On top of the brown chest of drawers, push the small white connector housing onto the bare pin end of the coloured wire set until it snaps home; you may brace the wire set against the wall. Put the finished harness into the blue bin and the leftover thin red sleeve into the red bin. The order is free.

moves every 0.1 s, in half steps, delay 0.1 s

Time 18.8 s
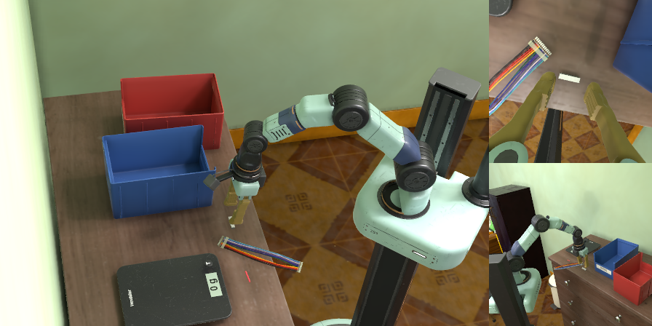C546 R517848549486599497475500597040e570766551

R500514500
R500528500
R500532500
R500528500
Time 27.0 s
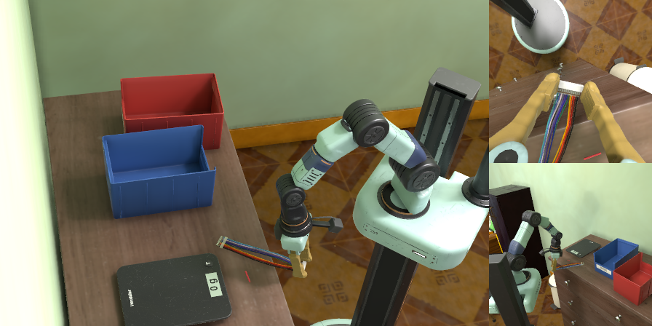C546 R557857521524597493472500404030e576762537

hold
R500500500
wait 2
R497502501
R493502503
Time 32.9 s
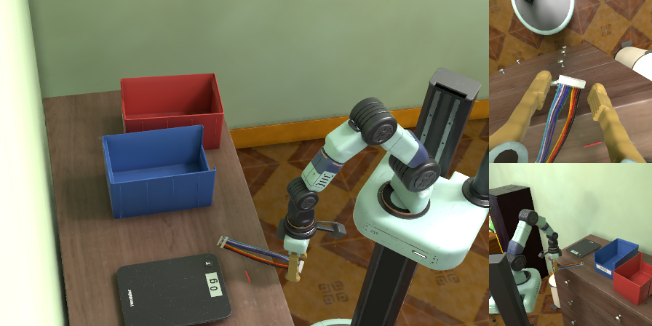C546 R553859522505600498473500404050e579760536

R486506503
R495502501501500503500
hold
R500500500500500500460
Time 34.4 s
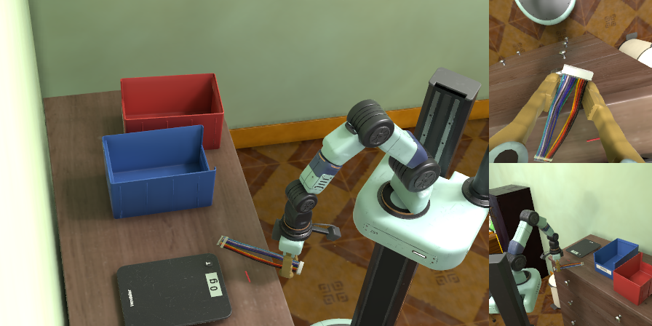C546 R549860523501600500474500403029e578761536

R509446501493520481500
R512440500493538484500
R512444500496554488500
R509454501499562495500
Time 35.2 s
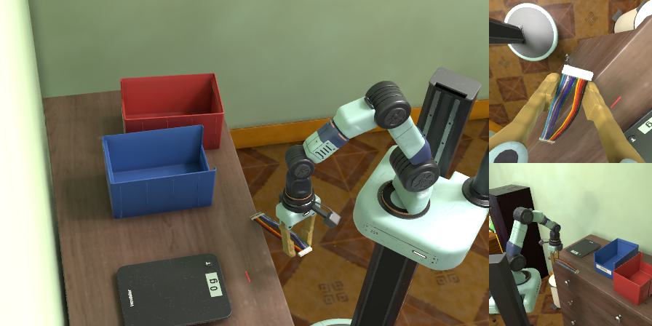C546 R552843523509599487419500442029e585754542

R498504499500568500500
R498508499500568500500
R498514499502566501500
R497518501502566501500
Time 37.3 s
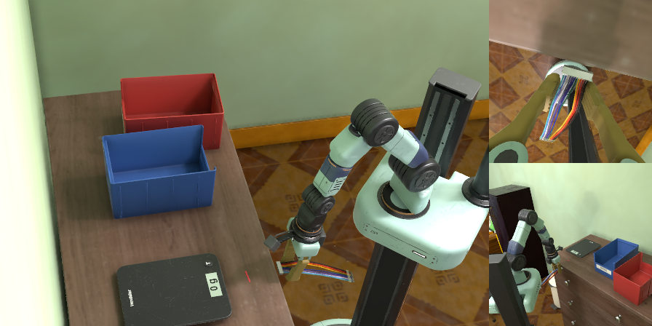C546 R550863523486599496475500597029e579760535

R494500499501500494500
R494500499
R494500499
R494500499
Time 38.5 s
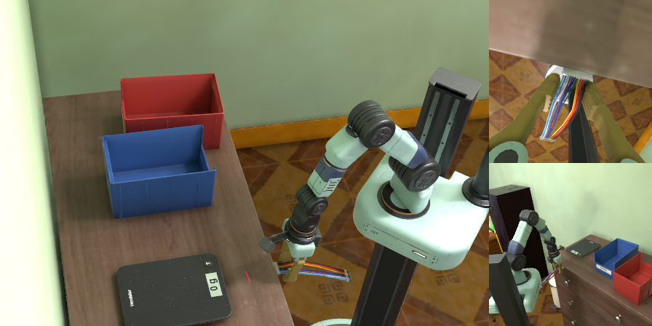C546 R549863522489599497475500597029e578761535

hold
R482500496
R469502493499500502500
R469502490
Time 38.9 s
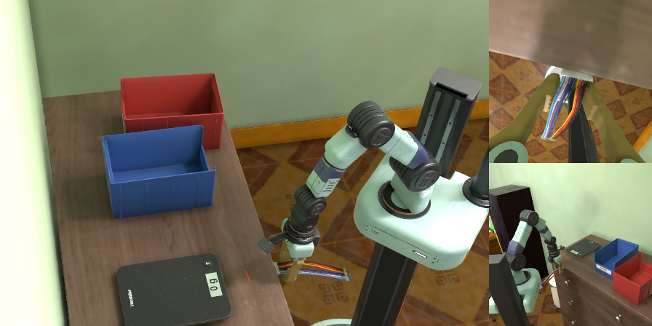C546 R548864522490599497475500597029e578761535

hold
hold
hold
R474502493499500509500
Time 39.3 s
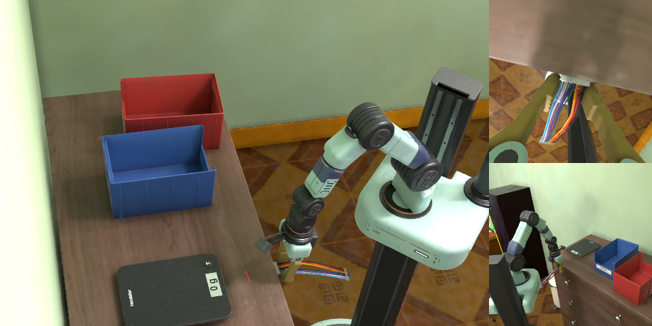C546 R547864522489599497475500597027e576762535

R472504492497500512500
R473502491495500511500
hold
hold
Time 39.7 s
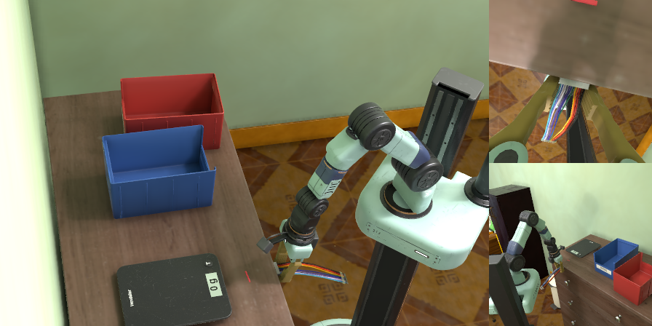C546 R546864522484599496475500597026e577762535

R472502492497500505500
R466504491498500508500
R466502491498500508500
hold
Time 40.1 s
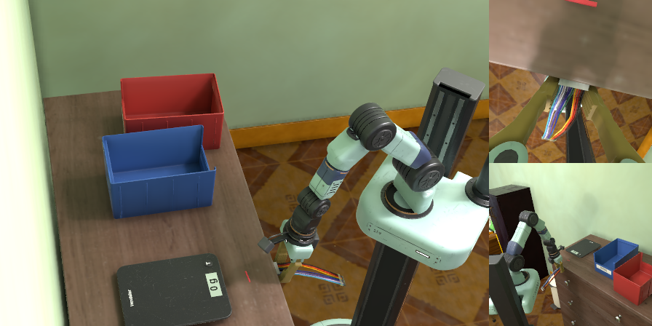C546 R546864522481598496475499597026e576762535

hold
R467498492500500496500
R467496492503500488500
R467494492502500485500
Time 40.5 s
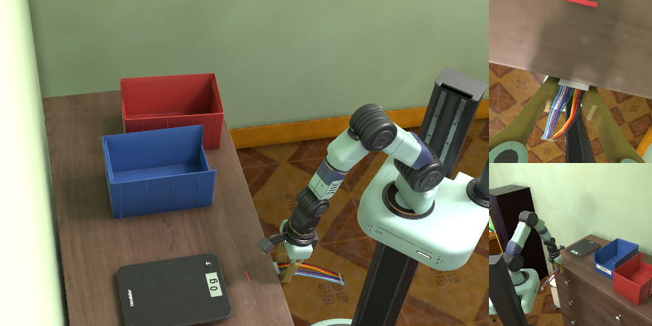C546 R546864522485599497474499597026e576763535

R469492490501502487500
R469494490500502493500
hold
hold
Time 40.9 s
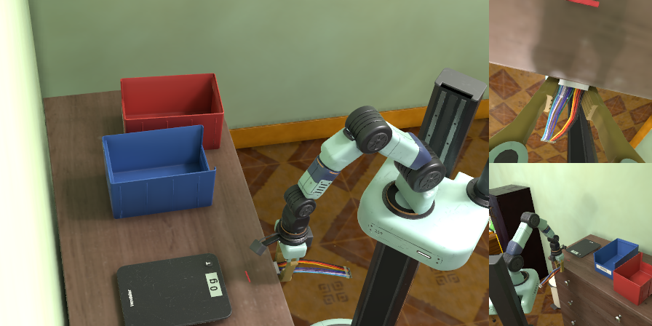C546 R546863522495600499475500597026e574765535

R490498496
R512496503498504503500
R525486508499524497500
R533472508500546496500
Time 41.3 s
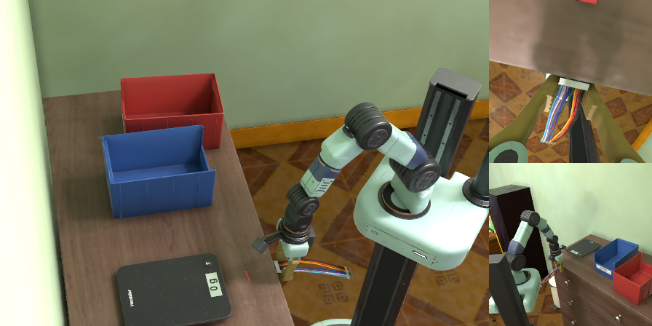C546 R547862523494600498482501598026e578761535

R527462505500562496500
R513458501500568493500
R500458500498572492500
R495458501500574493500
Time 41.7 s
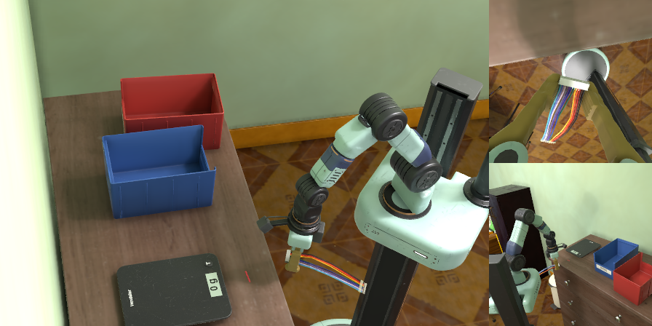C546 R552854523497600500523501597026e582757537

R494458506499572495500
R495456509498572496500
R493456512499574497500
R490456513498572499500
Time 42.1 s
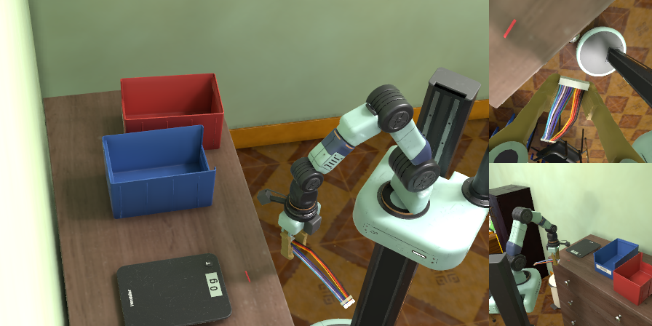C546 R550845524500600499570501571026e586754540

R487456513498572499500
R488456516498572499500
R486458519498572499500
R480458525498572499500
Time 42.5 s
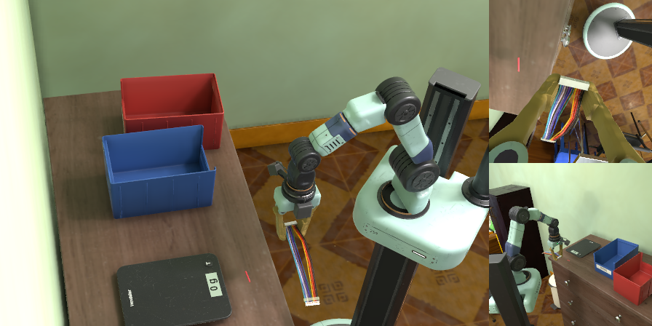C546 R548835528500600497597501525026e590752543

R465458537498572499500
R453460551497572501500
R447464559499572502500
R445464563499574502500
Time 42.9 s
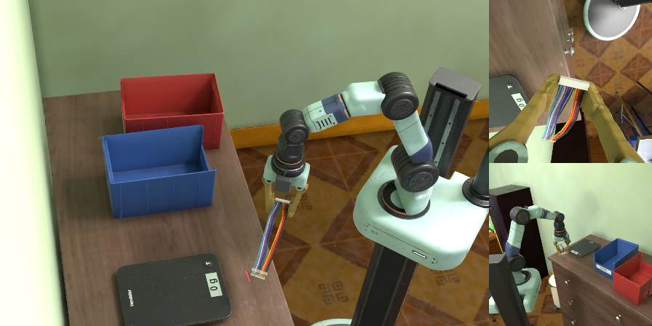C546 R540826537498600495596500471026e589752547

R443464563499574502500
R436468566500572504500
R421482571500566512500
R408496577500560519500
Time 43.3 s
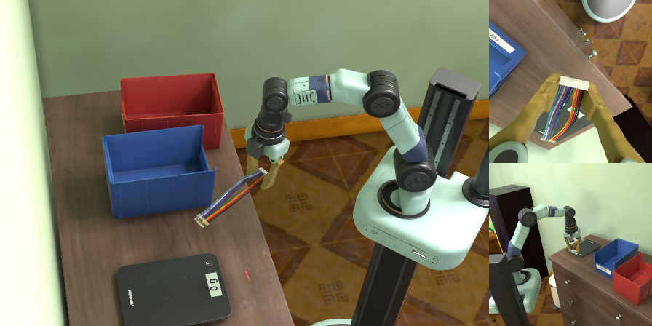C546 R525819553492600495563501422026e580757552

R403506579501556522500
R405510575503550523500
R415510566504544521500
R426508556503536518500
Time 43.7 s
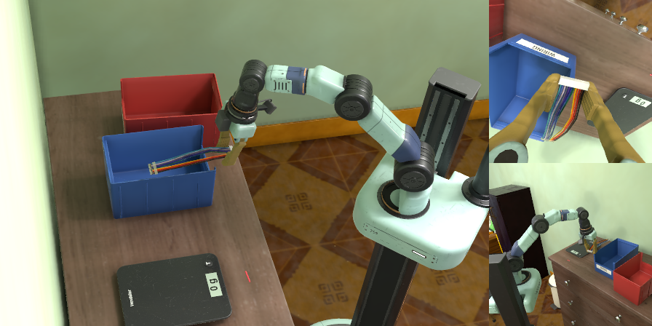C546 R508820567479598500533507406026e572764557

R440506545502530515500
R453506535503522514500
R471504520502512508500
hold
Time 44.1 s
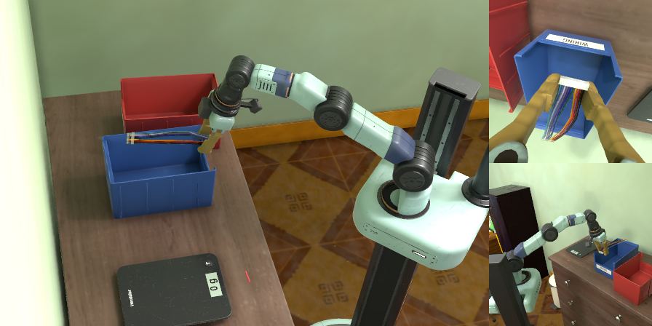C546 R497821576470595507512511401026e563777561

hold
hold
R496520500
R490544501
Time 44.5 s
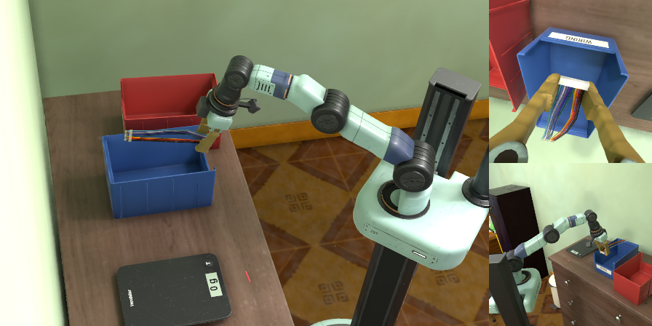C546 R496823576470595507512511401026e562778561

R485566502
R481578505
R481582505
R482578503
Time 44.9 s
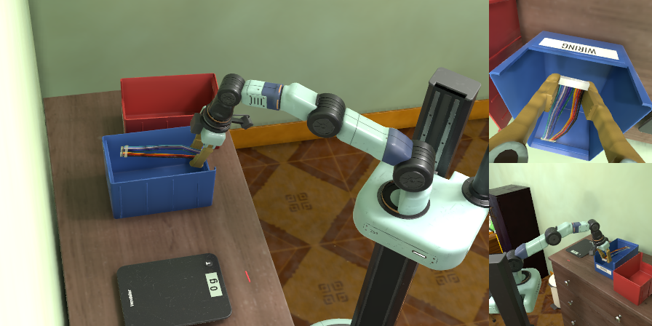C546 R493836577471595507512511401026e561781562

R485568502
R486556503
R489542503
R492530502
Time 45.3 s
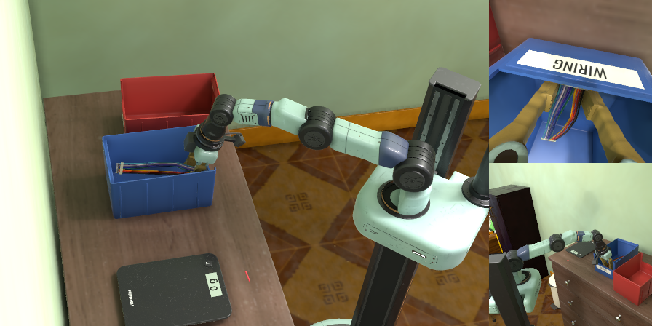C546 R490850578470595507512511401026e558791562

R496516502
R500504500500500500520
R500500500
hold
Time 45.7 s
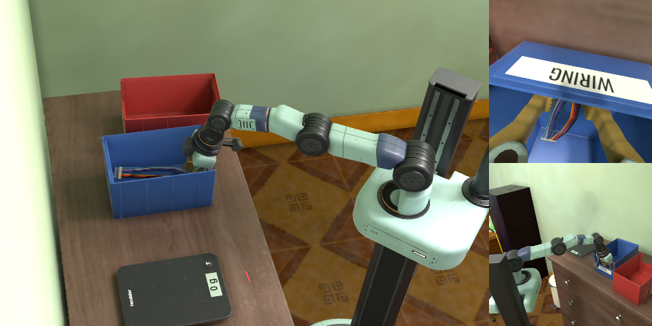C546 R490853578470595507512511401026e557796563

R500500500
hold
hold
hold
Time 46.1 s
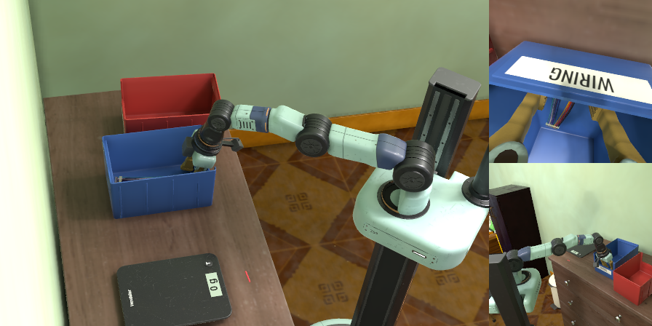C546 R490853578470595507512511401046e557797563

hold
R503476499
R505448499500500500484
R508422498
R516406496
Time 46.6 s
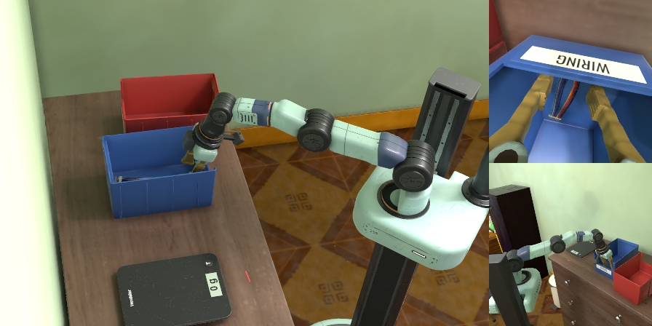C546 R490846578470595507512511401046e557793562

R529394492500496500500
R544398485502488497470
R562432468505464489500
R574474452505440480500
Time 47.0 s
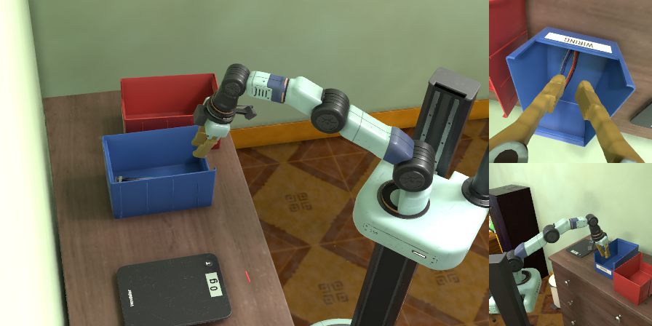C546 R497825575471595506519512403003e563778561

R579502443506424475500
R580514441507418474500
R580520441508416475500
R578520442508416475500
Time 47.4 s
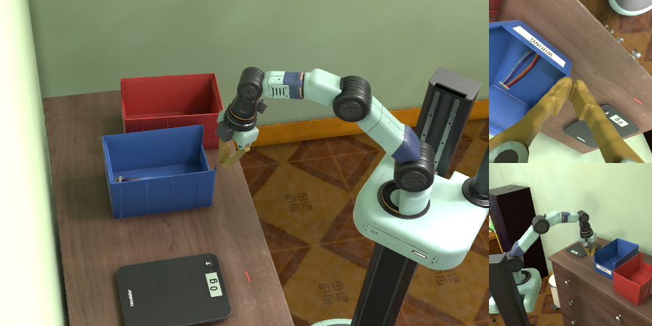C546 R513825563486599499569509428000e571765557

R565520444506416478500
R547518447505414484500
R527518448504414490500
R512520449500414496500
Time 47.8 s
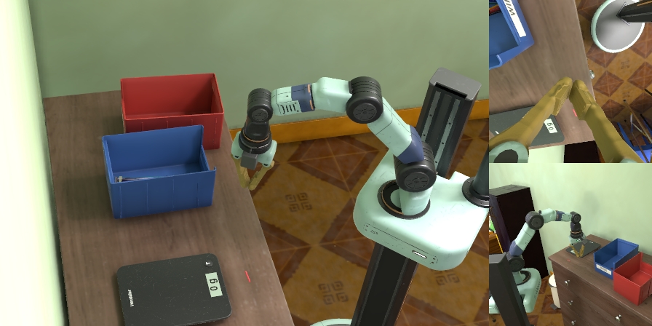C546 R525829550499600501599501489000e576760550

R507520450499412497500
R504518451498414499500
R504516451498414499500
R502516450498414499500
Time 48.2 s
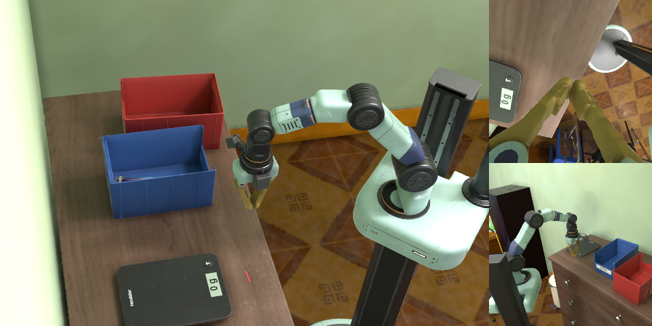C546 R526833541500600500590500544000e575760547

R502518447498414499500
R503518445500414500500
R501516444500416500500
R501514444498416499500
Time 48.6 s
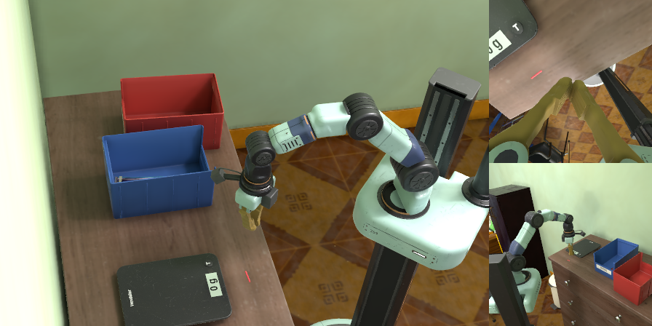C546 R527836529500600501546499589000e574762542

R502514447498422499500
R500514451497430501500
R499512460497440501500
R501510468498450499500
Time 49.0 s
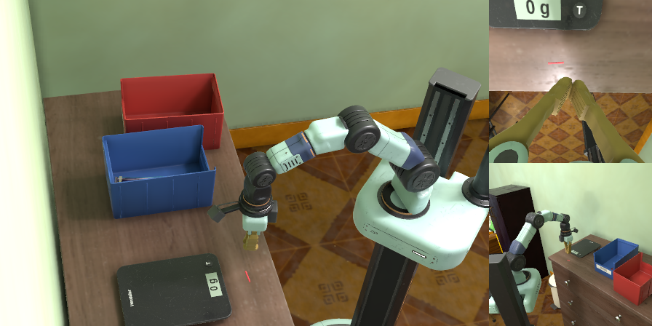C546 R527840518500600500492500600000e572766536

R501506475500462500500
R500504481499474502500
R499502490499486502500
hold
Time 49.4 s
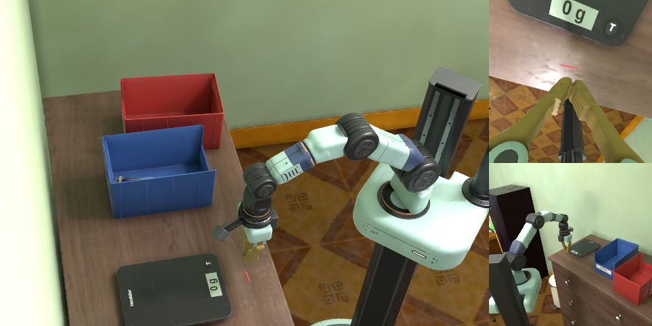C546 R527841513500600500467500594000e572768533

R500500500
hold
R500502500
R500516500
R500536500
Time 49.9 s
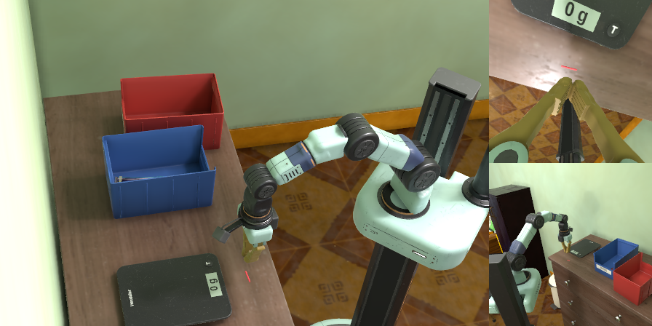C546 R527841513499600500466500594000e572768533

R499550502
R499554502
R500550500500502500500
R500542500
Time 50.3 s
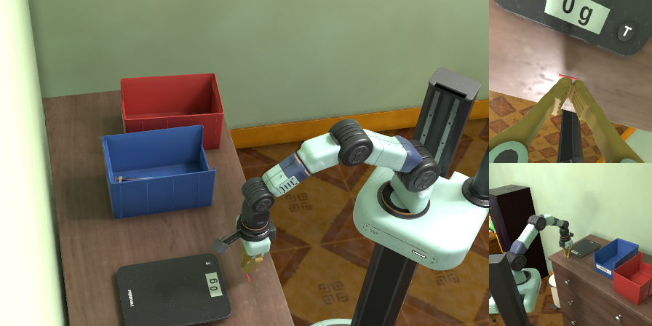C546 R527852513500600500466500594000e569771532

R500530500
R500520500
R500510500
hold
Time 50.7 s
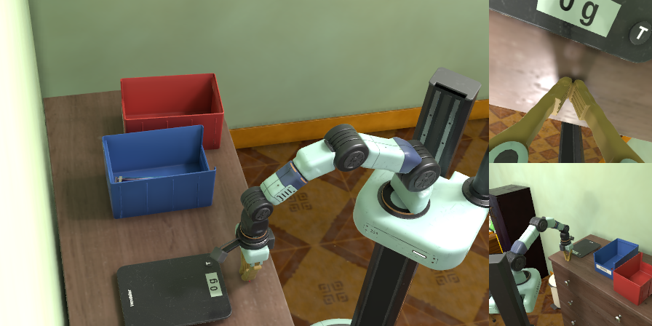C546 R527857513499600500467500594000e567774531

hold
R500508507501486498500
R501510514501474498500
R500510523501466498500
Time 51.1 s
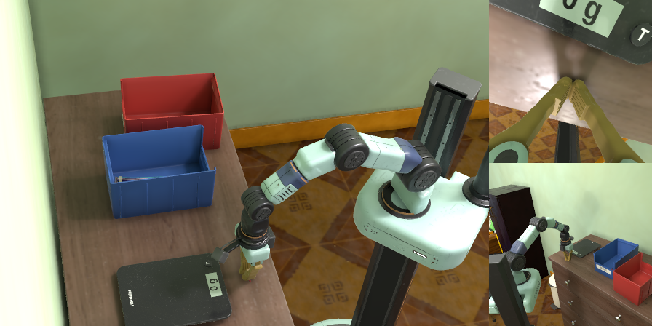C546 R527857514499600500461500592000e567774532

R499510528501462498500
R499510528501462498500
R498510527501462498500
R498510527501462498500
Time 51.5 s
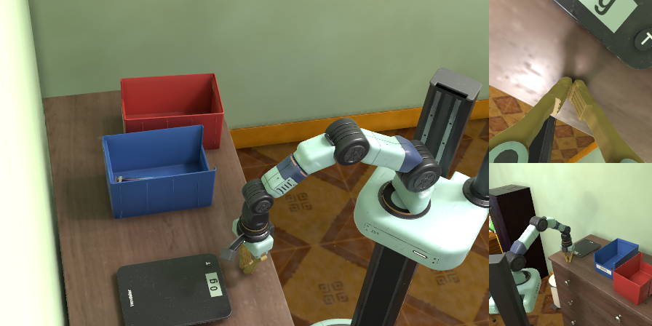C546 R527857518500600499438500579000e567772534

R499510528503462499500
R499510528503460499500
R499510528501460498500
R499510525501462498500
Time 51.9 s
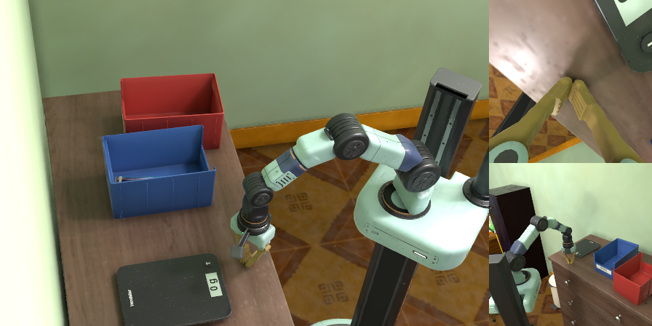C546 R527857524500600499417500555000e567771537

R498510527501462498500
R499510528503462499500
R499510528502462501500
R498510527500460500500
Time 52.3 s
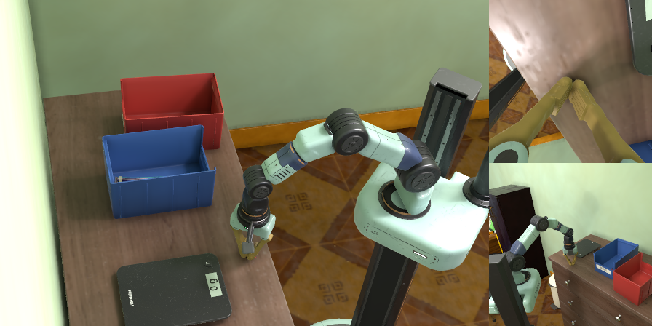C546 R527857529499600500405499531000e568770539

R498510527501460498500
R499510528501462498500
R499510528503462499500
R499510528503462499500
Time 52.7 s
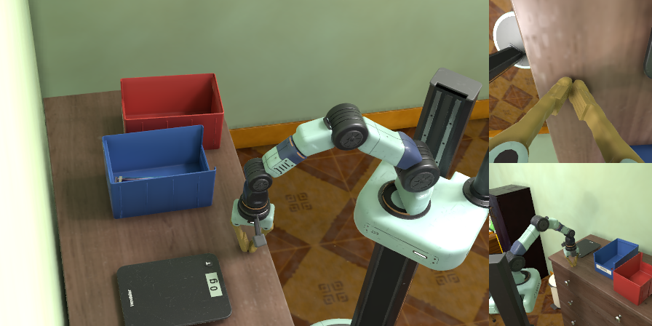C546 R527857533500600499400500506000e568769541

R498510527501460498500
R500510526501460498500
R503510525501464498500
R515510525500472500500
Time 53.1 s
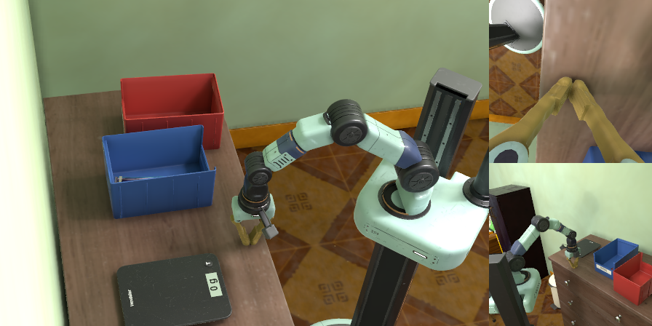C546 R527857538500600500403500475000e568768544

R529510522500482500500
R536510517
R534510514
R522510506
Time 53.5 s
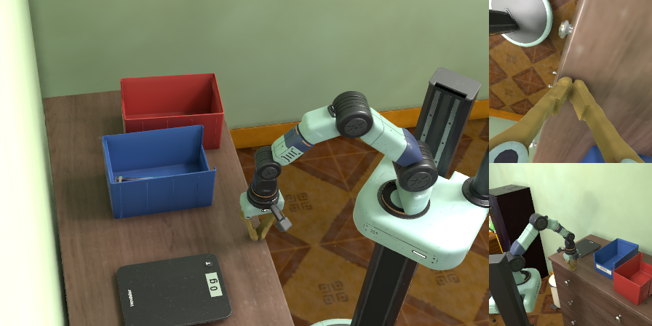C546 R532857541499600499405499468000e570765546

hold
hold
hold
R504492500501508498500
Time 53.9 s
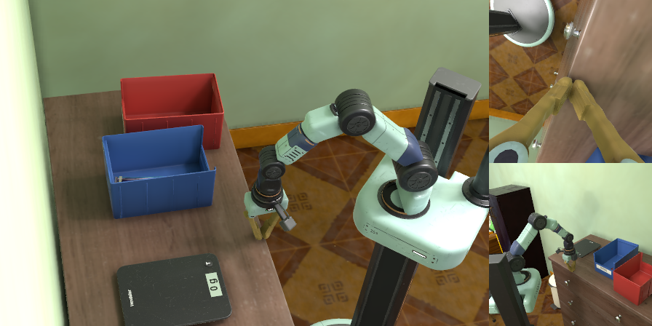C546 R534857542499600500405499468000e571764546

R504476500501520498500
R503476502501546498500
R503486502500570500530
R508494502500584500500
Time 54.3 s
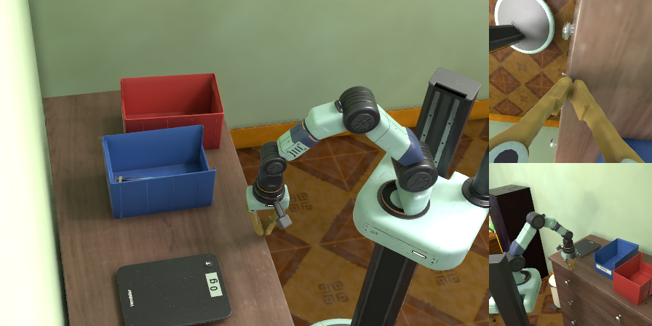C546 R535854542500600500400500492000e573762546

R508494502500592500500
R508494502500594500500
R506494501500592500500
R506496501500586500500
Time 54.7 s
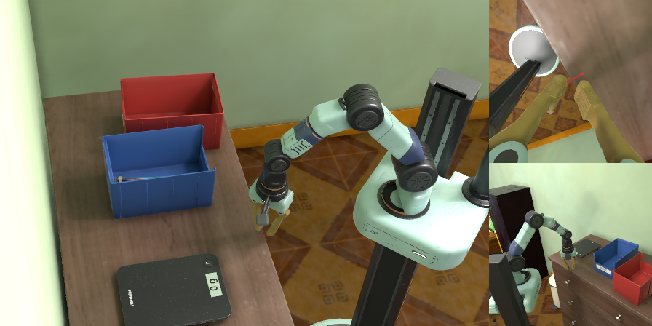C546 R536852542499600500417499555026e575761547

R506496501500578500500
R506496501500566500500
R506498501498556499500
R503498502498542499500
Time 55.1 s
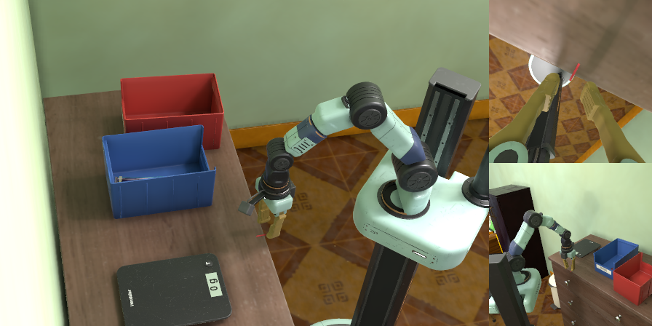C546 R538851543499600500457500590030e576760547

R502498501501530498500
hold
R500500500500504500500
hold
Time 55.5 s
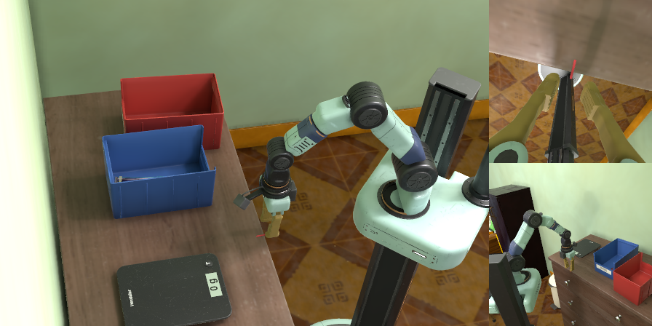C546 R538851543500600500475500597030e577759547

hold
R510512504500496500488
R517524506500492500500
R513528506500492500500
